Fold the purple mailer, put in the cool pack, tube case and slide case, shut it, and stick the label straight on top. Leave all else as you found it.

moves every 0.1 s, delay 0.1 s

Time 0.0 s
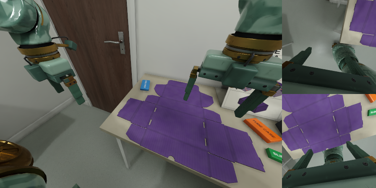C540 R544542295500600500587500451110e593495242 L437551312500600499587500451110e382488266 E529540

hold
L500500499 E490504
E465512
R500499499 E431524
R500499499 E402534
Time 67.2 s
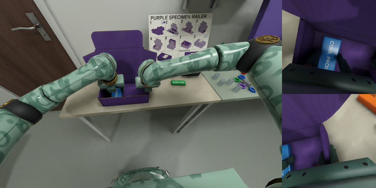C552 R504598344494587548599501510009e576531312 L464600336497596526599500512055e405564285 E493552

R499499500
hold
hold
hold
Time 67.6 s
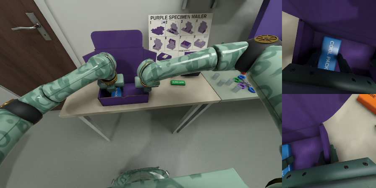C552 R504598344495587548599500510009e576531312 L464600337497596526599500511055e405564285 E493552

hold
R500499499500500500500 L500499499500500500514
hold
hold
hold
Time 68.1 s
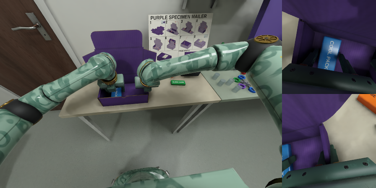C552 R503598344495588548600500510009e576531312 L464600337497596526599500511069e405564285 E493552

L500496499
L500478495
L500458491
L498451489501501500500
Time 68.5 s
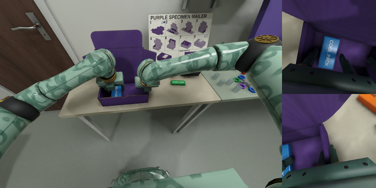C552 R503598344495588548599500510009e576531312 L464594336497596527599500511069e405561286 E493552

L493455490503503500500
L484471493508506500500e481492491
L477487496513509500500
L473496498515511500500
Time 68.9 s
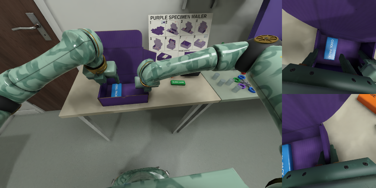C552 R503598344495588548600501510009e576531312 L459579332499594535600499505069e398550286 E493552

L472496498515512500500
L473496498515512500500
L475496498515512499500
L479495502512514498500
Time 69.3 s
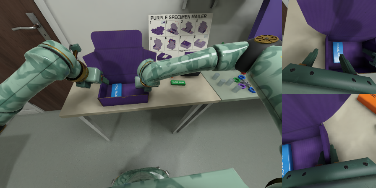C552 R503597344495588548600500510009e576531312 L448577332508584554599499487069e387560273 E493552

L483493507508517498500
L485493510506518497500
L485493510506518497500e490508478
L485493508506518497500e492508480
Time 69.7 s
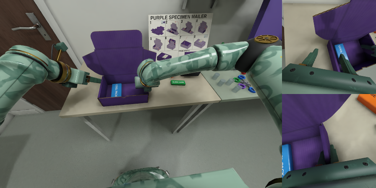C552 R503597344495588548599500510009e576531312 L441575335526577559593497463069e379565260 E493552

L485494508506518497500
L484494509506518496500
L485493508506518496500
L485493507506518497500
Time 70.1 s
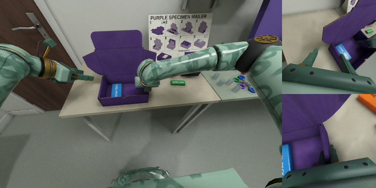C552 R503598344495588548599500510009e576531312 L434573339546570555579495439069e376568253 E493552

L485493507506518497500
L485494507506518497500
L485494509506518497500
L487494514506517495500
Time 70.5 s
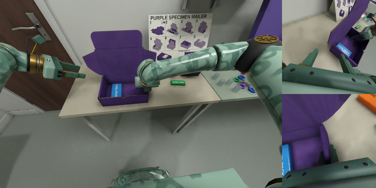C552 R503598344495588548599500510009e576531312 L428570342563563546560498420069e376568253 E493552

L489494523506515494500
L493495537506512492500
L500495546506509490500
L518497538505507490500
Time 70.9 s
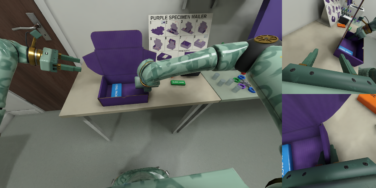C552 R503598344495588548599500510009e576531312 L424568354578551535541499409069e383567265 E493552

L533497521504506491500
L529498496503506494500
L518498476502507496500
L516498470501509496500
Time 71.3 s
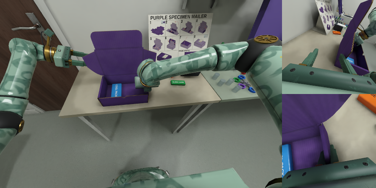C552 R503598344495588548599501510009e576531312 L434567359587539529532500405069e392567275 E493552

L522497474501511495500
L529494482501511495500
L533491489501510495500
L535489497501508495500
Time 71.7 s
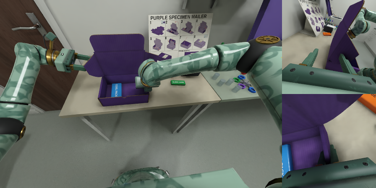C552 R503597344493587548599502511009e577532312 L443565350593533516517500402069e392571272 E493552

L534488503501505495500
L532489504500502494500
L532492503500500493500
L531494502501499492500
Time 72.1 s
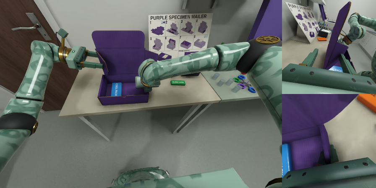C552 R504598344494588548600502510009e577532312 L457561351596525510511500401070e399572277 E493552

L529495501501500493500
L518496501500500496500
L507498500
hold
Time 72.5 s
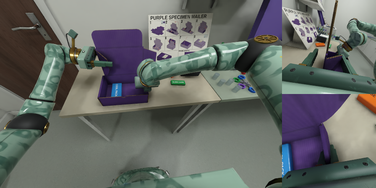C552 R503598344495588548600500510009e576531312 L466560351598518510511500401070e405576278 E493552

hold
hold
L500499500501500500460
L500499500501500500460
